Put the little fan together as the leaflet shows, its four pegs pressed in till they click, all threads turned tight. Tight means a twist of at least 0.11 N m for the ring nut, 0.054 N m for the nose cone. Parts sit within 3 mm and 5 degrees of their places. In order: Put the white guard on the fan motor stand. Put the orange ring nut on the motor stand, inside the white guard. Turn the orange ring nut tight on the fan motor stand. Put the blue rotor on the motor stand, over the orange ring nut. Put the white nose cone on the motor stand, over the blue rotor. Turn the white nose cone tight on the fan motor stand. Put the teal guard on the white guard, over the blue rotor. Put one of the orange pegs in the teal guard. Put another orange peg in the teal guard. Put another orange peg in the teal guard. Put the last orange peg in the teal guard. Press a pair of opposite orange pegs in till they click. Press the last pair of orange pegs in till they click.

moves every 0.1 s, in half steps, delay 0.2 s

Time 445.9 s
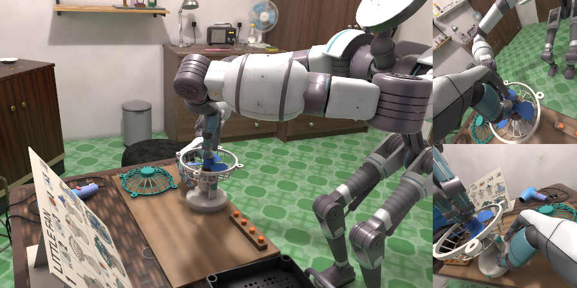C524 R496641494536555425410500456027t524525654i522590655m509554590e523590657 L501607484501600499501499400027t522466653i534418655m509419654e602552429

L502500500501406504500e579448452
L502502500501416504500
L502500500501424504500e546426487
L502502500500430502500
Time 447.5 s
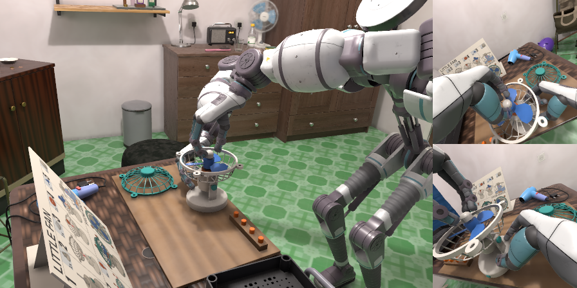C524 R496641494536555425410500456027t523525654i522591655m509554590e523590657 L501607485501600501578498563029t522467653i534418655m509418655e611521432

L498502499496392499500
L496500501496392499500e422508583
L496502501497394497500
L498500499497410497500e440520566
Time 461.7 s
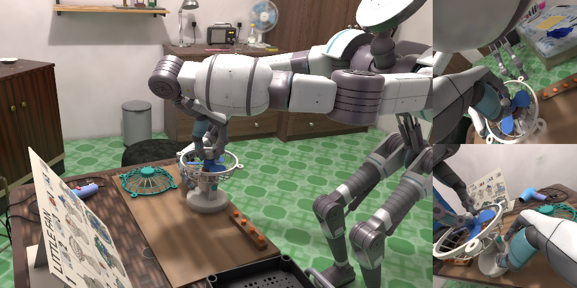C524 R497641494535555424409500458027t523525653i522591655m509554590e524592657 L501610484500600500418501443019t522462653i534423655m509422654e582555451

L501488496500406502500t500501500i500499500m500498500e564496418
L501492496502394501500t500504500i500496500m500496500e584498405
L503496495502392501500m500497500e596496402
L501498498502392501500t500502500i500496500e599490410
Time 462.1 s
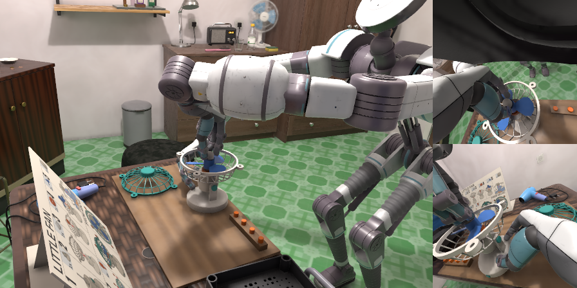C524 R497641494535555424409500458027t523525653i522591655m509554590e524592657 L501608484501600499473499404025t521465653i534420655m509419654e594554437

L501500498502392501500t500501500i500498500
L502498500503398503500e591466434
L502500500503406503500e579450452
L500498500503416503500
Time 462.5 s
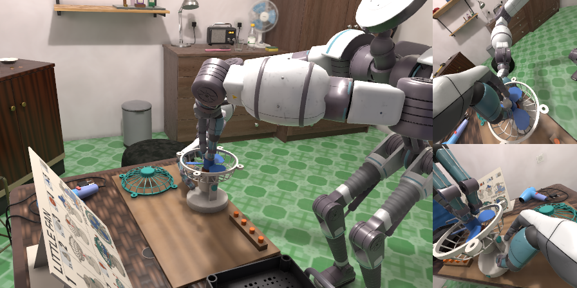C524 R497641494535555424409500458027t523525653i522591655m509554590e523592657 L501608484502600498537498407029t521466653i534417655m509418654e612550422

Re499500496 L500498500503424503500e549434482
L502504500501430504500
L500500500501434504500e525416508
L500500500500438502500
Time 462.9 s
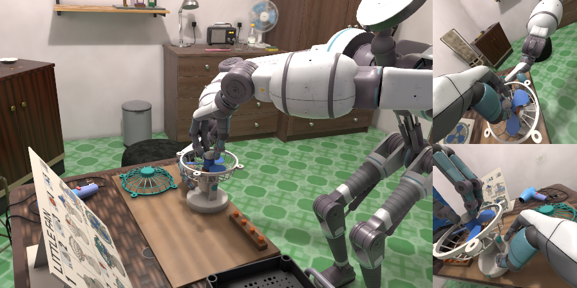C524 R497641494535555424409500458027t523525653i522591655m509554590e524592657 L501608484501600500584499445029t521467653i534417655m509418654e621537419

L500500498500438500500
L500500500498438500500e498456517
L500502500498434500500e492506502
L500502498499430502500e484526500
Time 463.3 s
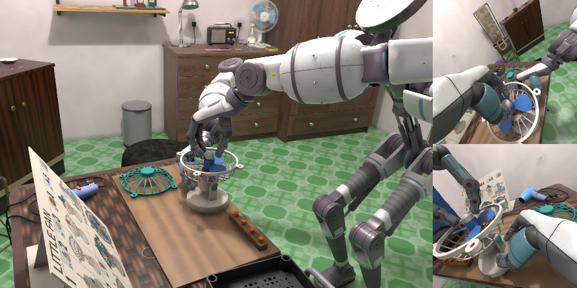C524 R497641494535555424409500458027t523525653i522591655m509554590e523592657 L502608484501600500599499486029t521467653i534417655m509418654e623523422

L497504497498424500500
L496500501498414500500e452478541
L497500503498404499500
L498500500498398499500e427466571
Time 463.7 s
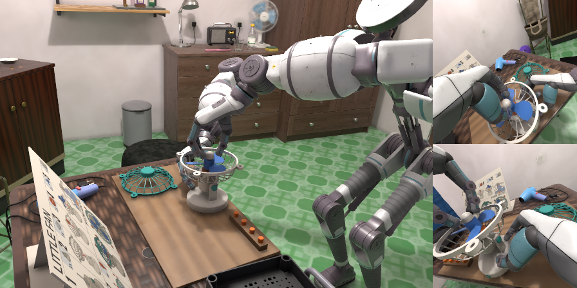C524 R497641494535555424409500458027t523525653i522591655m509554590e523592657 L502609484501600501591499542029t521467653i534417655m509418654e617525425

L498502499496394499500
L496500499496392499500e416486585
L496502501497392497500
L496500501497392497500e422510583
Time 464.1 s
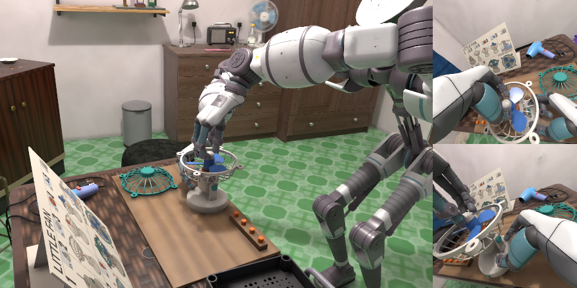C524 R497641494535555424409500458027t523525653i522591655m509554590e523592657 L502608484500600501547499588029t521467653i534417655m509418654e602521439

L498502500497396497500
L498500500497412497500e445520561
L498502500497434497500
L500502500497462497500
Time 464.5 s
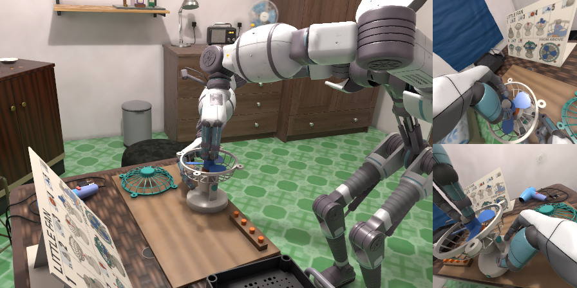C524 R497641494535555424409500458027t523525653i522591655m509554590e523592657 L501608484500600501473499596029t521467653i534417655m509418654e589524453

hold
hold
L500500498500500500500
hold
